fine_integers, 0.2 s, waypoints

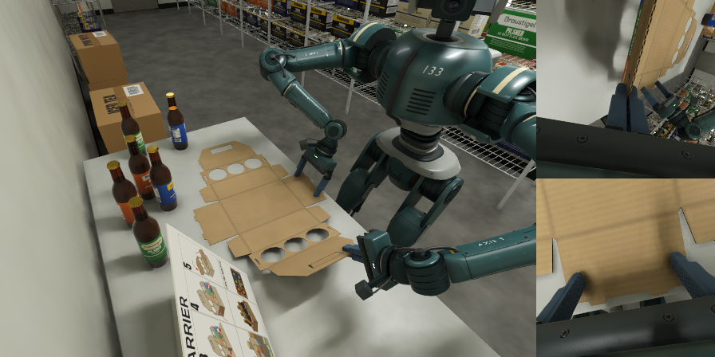R 336 -108 817, 42 -2 -91, -4 -100 0, 108. L 470 222 917, -1 -77 -63, -3 -63 77, 1. Base. Camera 858 487 1507, -39 -65 -65, -86 51 1
33602,-10826,81679,30564,-539,6818,10758,46957,22241,91670,22565,-393,-11,125,0,0,0

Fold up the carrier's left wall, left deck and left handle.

33609,-10827,80990,30577,-491,6716,10790,46978,19957,95342,23366,-532,-5,0,-5,-7,0
